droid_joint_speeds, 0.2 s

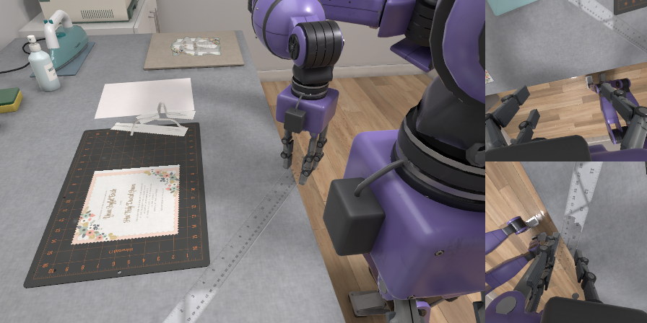R joints 116 58 -71 130 -88 90 -133, 435 -19 843, 0 0 -100, 78 -63 0, 37. L joints 140 110 -87 114 109 -100 34, 486 372 1003, 0 0 -100, 0 -100 0, 128. Torso joints 284. Camera 617 496 1286, -10 -77 -64, -99 12 1

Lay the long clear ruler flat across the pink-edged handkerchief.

[0.08, -0.02, -0.08, -0.37, 0.03, -0.02, 0.32, 0.80, -0.02, 0.00, -0.01, 0.00, -0.01, 0.02, 0.00, 0.00, 0.008]
